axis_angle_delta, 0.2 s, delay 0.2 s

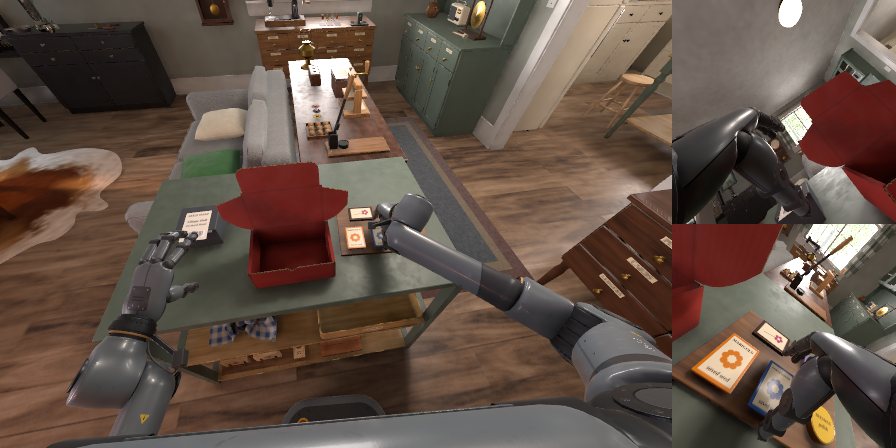R 591 -180 54, 1 2 -100, 100 2 1, 96, tips 17 -11 122, 29 105 124, 6 106 125, -18 106 121. L 424 289 192, 82 -12 -56, -56 8 -83, 96, tips 17 13 122, 29 -106 123, 6 -107 125, -18 -107 121. Base. Head -4 50. Camera 127 -5 650, 64 -4 -77, -7 -100 0

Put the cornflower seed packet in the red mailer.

right position: -0.3 -0.1 -0.8; thumb: 0.0 0.0 0.0; index: 0.0 0.0 0.0; middle: 0.0 0.0 0.0; ring: 0.0 0.0 0.0
left position: 0.0 0.0 0.0; thumb: 0.0 0.0 0.0; middle: 0.0 0.0 0.0
base: 0.0 0.0 0.0
